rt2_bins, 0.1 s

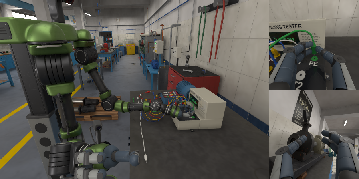R 339 -611 1339, 43 -69 58, -90 -35 26, 40, tips 0 -29 145, 12 28 147, -12 28 146. L 769 5 1067, 99 14 -7, 13 -98 -16, 6, tips 0 11 144, 12 -12 146, -12 -12 146. Base. Camera 364 -784 1531, 4 94 -35, 100 -5 -3

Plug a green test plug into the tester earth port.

0 128 128 128 128 128 128 173 128 128 128 128 128 128 128 128 128 128 128 127 128 128 128 255 128 133 131 128 124 130 128 125 130 128 128 128
